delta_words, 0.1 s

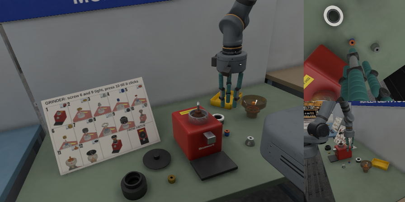R 263 378 685, 0 100 0, 97 0 24, 34. Base. Camera 542, -5 44 90, 99 12 0

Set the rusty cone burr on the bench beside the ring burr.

R left 10 up 51 near 5 tipaway 0 B500500500
